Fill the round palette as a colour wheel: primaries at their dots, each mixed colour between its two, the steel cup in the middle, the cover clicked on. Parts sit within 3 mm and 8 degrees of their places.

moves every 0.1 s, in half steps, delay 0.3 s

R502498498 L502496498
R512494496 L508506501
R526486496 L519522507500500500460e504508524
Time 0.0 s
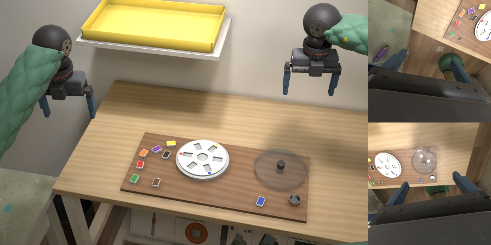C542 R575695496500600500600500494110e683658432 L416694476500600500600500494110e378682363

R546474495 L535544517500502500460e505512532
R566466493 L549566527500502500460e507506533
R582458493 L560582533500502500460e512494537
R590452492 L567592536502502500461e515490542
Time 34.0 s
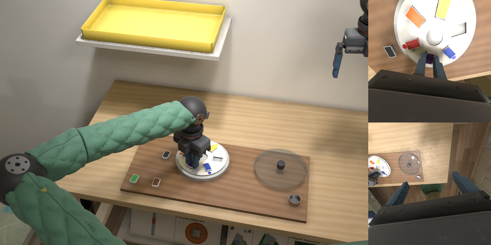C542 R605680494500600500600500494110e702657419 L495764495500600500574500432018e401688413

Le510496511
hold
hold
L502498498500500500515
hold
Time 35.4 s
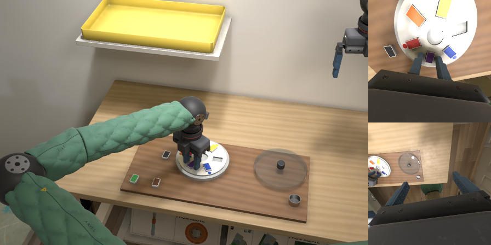C542 R605680494500600500600500494110e702657419 L494762495500600500574500433033e400686412

L388490472500474500500e448528427
L386498472500474500500e452536429
L390500471500474502500e456538430
L400504474500474502500e463536437
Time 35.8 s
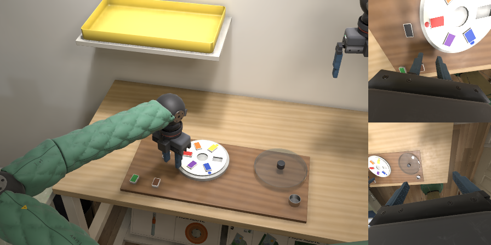C542 R605679494500600500600500494110e702656419 L474758490501600500583500444033e389691397

L420508479500476502500e477526455
L451514488500484502500e489518480
L479518493498490500500
hold
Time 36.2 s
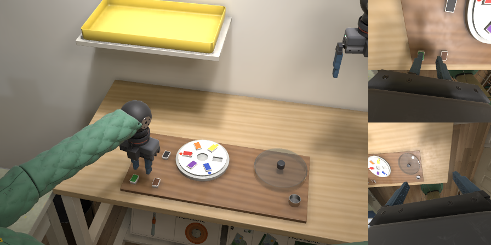C542 R605680494500600500600500493110e702657419 L455759486500600501591500458033e382697384

L500502498
L502496498
hold
hold
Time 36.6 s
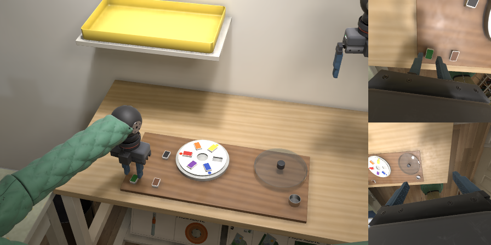C542 R605680494500600500600500494110e702657419 L451763485500600500593500464033e379700380

hold
L502512500
L502524498
L500526498
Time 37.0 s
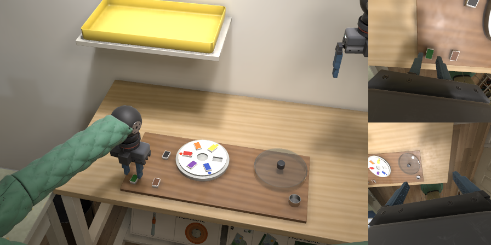C542 R605679494500600500600500494110e702657419 L450762484500600500593500464033e379700380

L500518498
L502508498
hold
hold
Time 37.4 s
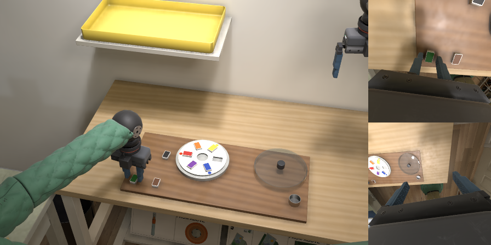C542 R605680494500600500600500494110e702657419 L450768485500600500593500464033e379701380

L502496498502500500484
hold
hold
L502498500500500502497
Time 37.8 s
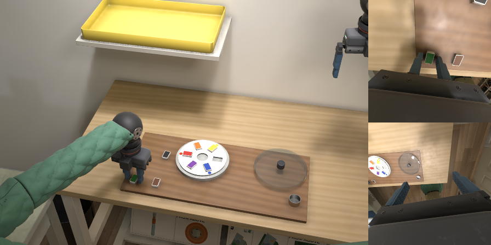C542 R605679494500600500600500494110e702657419 L451768484500600500593500464032e379702380

hold
hold
hold
hold
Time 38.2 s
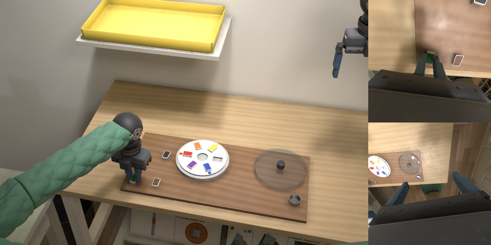C542 R605679494500600500600500494110e702657419 L451768485499600501593501464018e379701380

L502478498
L508460499500502500500
L533444505500518500500e517468530
L561440512500536500500
L591456522500552500500
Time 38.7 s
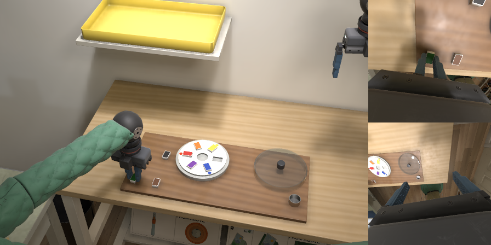C542 R605680494500600500600500494110e702657419 L451765485500600501593501464018e379701380

L610478527500562500500
L616492528500566500500e558460594
L618496528500570500500e564462597
L616496528500568500500e568468594
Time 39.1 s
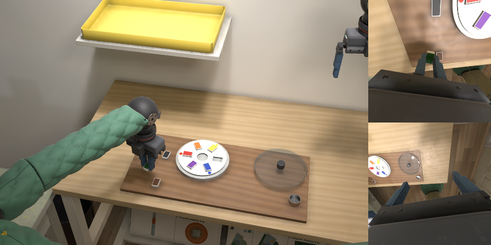C542 R605679494500600500600500493110e702657419 L467757489500600501576501435018e386693392

L618496526500568500500e572480596
L618496526500568500500e576484593
L614498526500568498500e579484588
L601504524500564498500
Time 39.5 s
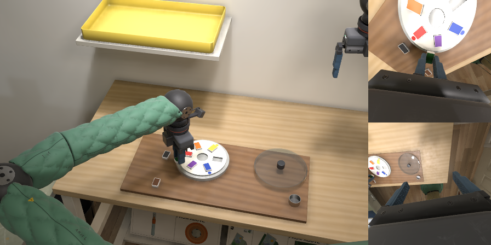C542 R605680494500600500600500494110e702657419 L492757495500600500535500406018e399686410

L586510518502558500500
L550516510502540500500
L523516504502526498500
L504510499
